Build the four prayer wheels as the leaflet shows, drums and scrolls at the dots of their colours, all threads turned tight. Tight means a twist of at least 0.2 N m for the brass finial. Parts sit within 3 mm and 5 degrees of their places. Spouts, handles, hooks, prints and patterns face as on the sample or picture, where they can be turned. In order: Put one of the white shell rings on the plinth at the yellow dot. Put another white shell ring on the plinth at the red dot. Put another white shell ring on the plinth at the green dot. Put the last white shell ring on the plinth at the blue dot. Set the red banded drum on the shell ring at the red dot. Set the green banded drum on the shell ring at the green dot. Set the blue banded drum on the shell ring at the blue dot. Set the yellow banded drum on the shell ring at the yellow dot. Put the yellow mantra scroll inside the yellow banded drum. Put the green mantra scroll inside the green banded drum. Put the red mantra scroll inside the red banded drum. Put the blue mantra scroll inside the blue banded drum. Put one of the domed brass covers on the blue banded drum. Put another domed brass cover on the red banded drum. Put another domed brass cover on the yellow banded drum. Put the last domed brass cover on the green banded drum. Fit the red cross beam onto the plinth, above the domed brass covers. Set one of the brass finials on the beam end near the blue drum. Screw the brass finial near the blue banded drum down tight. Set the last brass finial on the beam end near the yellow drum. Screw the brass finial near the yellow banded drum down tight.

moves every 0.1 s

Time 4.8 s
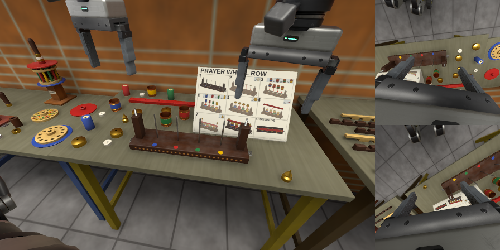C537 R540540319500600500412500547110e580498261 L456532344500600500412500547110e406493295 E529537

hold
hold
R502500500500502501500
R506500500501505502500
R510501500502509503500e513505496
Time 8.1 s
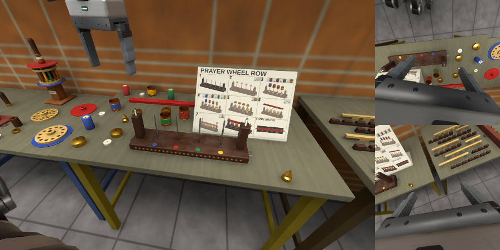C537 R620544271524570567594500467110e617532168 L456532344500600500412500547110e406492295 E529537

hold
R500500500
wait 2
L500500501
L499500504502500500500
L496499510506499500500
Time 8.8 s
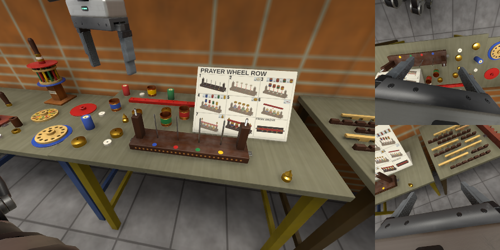C537 R620544271524571567594500467110e617532168 L456532345500600501412499547110e406493295 E529537

L493498517511498501500
L490497525515497501500e495499493
L487494532519497501500e494498491
L484488537524498502500e492500490
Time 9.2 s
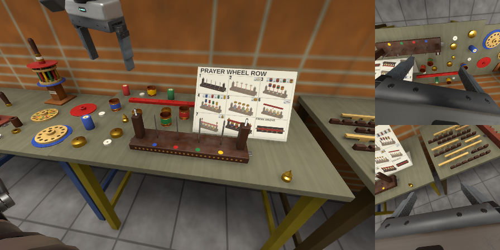C537 R620544271524571567594500467110e617532168 L451531356498597523410488542110e404493292 E529537

L481482541528499503500e491502489
L479475544530500504500e490503488
L478468543532502505500e490503488
L479460540534503507500e488504487
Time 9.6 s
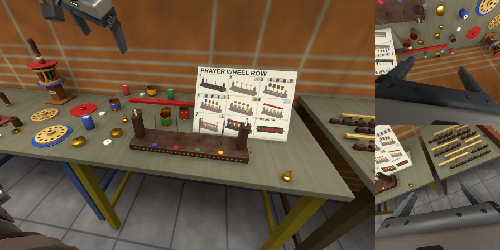C537 R620544271524571567594500467110e617532168 L442520374493578562412466532110e400493287 E529537

L481453535535505508500e488506487
L485449529535508510500e488507487
L490447521534510512500e488508487
L496448512532511514500e489508487
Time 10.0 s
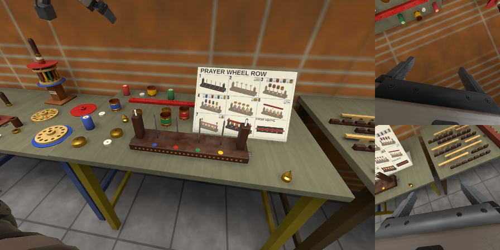C537 R620544271524571567594500467110e617532168 L435499387493535593422440517110e395496281 E529537

L501451504529512516500e490509488
L507456498527513516500e490510489
L512463493524513517500e491510491
L515471489521512517500e491510492
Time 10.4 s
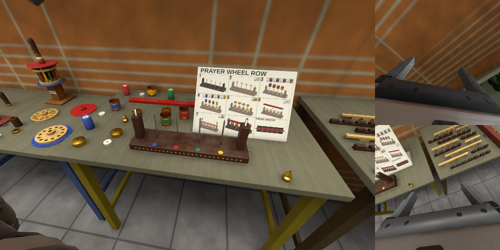C537 R620544271524571567594500467110e617532168 L438479387509495600442419501110e391500277 E529537

L516479487518512516500e492510493
L516485486515511515500e494509494
L515490487512509513500e495507495
L513494488510507511500e496506496
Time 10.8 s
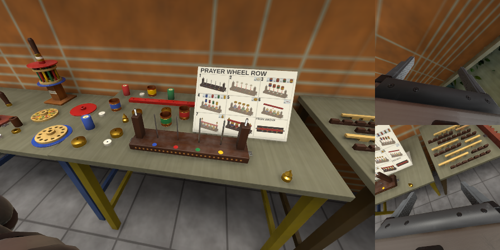C537 R620544271524571567594500467110e617532168 L445472381528477593461409489110e388503274 E529537

L510497491507505508500e497505498
L507499495504504505500e498503499
L504500497502502503500
hold
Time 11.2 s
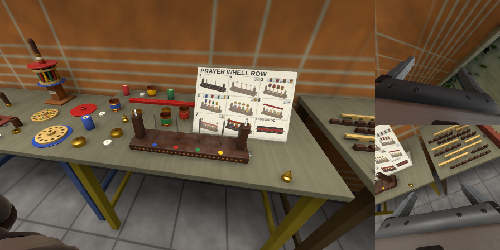C537 R620544271524571567594500467110e617532168 L448471378536473589469406484110e387505273 E529537

hold
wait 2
L501500499501501501500
L505500496503503504500
L509500493505504507500
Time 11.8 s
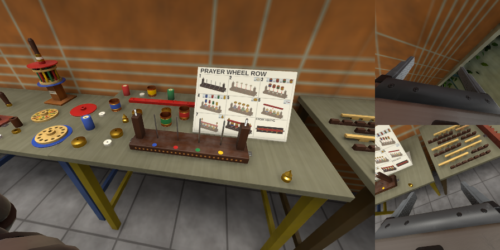C537 R620544271524571567594500467110e617532168 L449472377538472588471406483110e387506273 E529537

L512502489506506511500
L515505486507507514500
L519509483509509517500
L522515480510510520500
